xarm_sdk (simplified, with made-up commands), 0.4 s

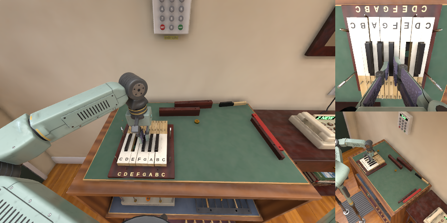R 602 -86 78, -1 -2 -100, 41 91 -3, 10. Base. Camera 234 -34 517, 71 -31 -64, -40 -92 0
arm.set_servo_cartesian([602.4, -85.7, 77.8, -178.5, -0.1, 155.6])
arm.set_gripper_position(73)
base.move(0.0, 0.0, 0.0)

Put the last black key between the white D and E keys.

arm.set_servo_cartesian([602.5, -85.8, 77.6, -178.5, 0.0, 155.6])
arm.set_gripper_position(179)
base.move(-0.1, 0.1, 0.0)
